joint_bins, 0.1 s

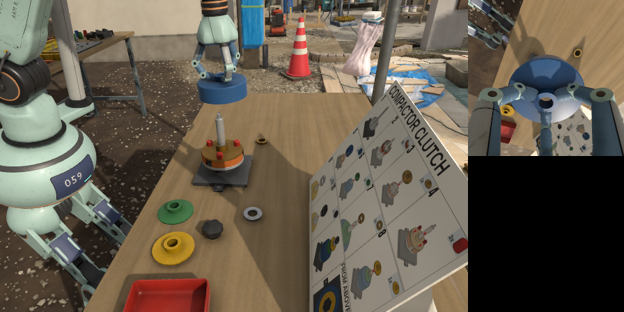R joints -20 18 83 -4 69 5, 482 173 237, 1 0 -100, 96 28 1, 29, tips 0 -22 133, 19 12 132, -20 11 132. Torso joints 216. Base. Camera 838 -500 480, -38 76 -52, 91 41 -6

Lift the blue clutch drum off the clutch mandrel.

119 130 126 126 128 132 26 128 128 128 128 128 128 128 128 128 128 128 128 128
